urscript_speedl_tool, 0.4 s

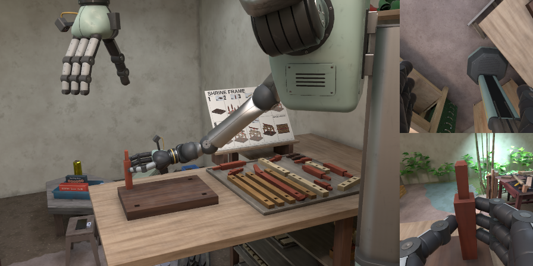R -267 447 1290, -94 15 -32, -32 0 95, 19, tips 0 -19 144, 23 18 146, 0 18 146, -23 18 146. L -201 74 750, 0 100 0, 44 0 90, 126, tips 0 76 145, 23 -74 147, 0 -74 147, -23 -74 147. Base. Camera 559, -1 24 97, 100 3 0

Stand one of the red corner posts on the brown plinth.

speedl(in_tool([-0.003, 0.000, 0.001, 0.00, -0.01, -0.02]), a=5) # right
rq_move(241) # right
set_thumb([0.000, -0.030, 0.014]) # right
set_index([0.000, 0.018, 0.008]) # right
set_middle([0.000, 0.018, 0.007]) # right
set_ring([0.000, 0.020, 0.008]) # right
speedl(in_tool([0.000, 0.000, 0.000, 0.00, 0.00, 0.00]), a=5) # left
rq_move(0) # left
set_thumb([0.000, 0.000, 0.000]) # left
set_index([0.000, 0.000, 0.000]) # left
set_middle([0.000, 0.000, 0.000]) # left
set_ring([0.000, 0.000, 0.000]) # left
set_base([0.000, 0.000, 0.000])
